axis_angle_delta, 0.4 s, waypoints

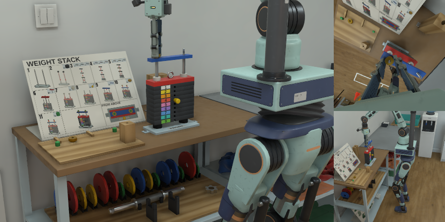R 445 163 287, 0 1 -100, 68 -74 -1, 29. Base. Camera -852 1012 502, 79 -55 -27, -57 -82 0

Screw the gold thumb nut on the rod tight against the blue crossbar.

position: -0.1 0.0 0.0; rotation: 0.00 0.01 -1.00 46.7; gripper: 0.0
